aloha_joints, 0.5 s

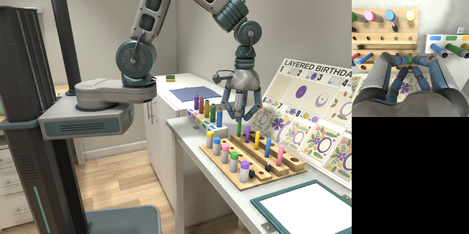R joints 21 -11 16 120 0 45 -69, 543 -114 108, 0 0 -100, 52 86 0, 22, tips 0 -21 157, 20 0 157, 0 20 158, -21 0 157. Torso joints 593. Base. Camera 255 -813 406, 9 92 -38, 99 -11 -3
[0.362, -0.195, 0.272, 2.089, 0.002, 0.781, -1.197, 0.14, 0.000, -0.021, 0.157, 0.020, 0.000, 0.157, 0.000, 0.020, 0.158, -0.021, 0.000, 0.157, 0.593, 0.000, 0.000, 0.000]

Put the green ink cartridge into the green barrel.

[0.362, -0.195, 0.317, 2.105, 0.002, 0.718, -1.198, 0.04, 0.000, -0.014, 0.157, 0.011, 0.000, 0.157, 0.000, 0.011, 0.158, -0.013, 0.000, 0.157, 0.593, 0.000, 0.000, 0.000]
